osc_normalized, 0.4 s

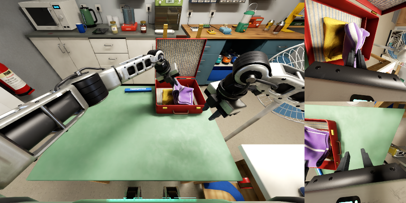R 352 -227 192, 10 0 -100, -96 -28 -9, 34. L 581 -131 155, 16 -56 -81, -10 -83 55, 7. Base. Head 0 49. Camera 118 0 527, 66 0 -75, 0 -100 0

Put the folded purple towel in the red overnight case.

[0.000, 0.000, 0.000, 0.000, 0.000, 0.000, 0.38, 0.000, 0.043, -0.042, 0.047, 0.000, 0.001, 0.91, 0.000, 0.000, 0.000, 0.000, 0.000]
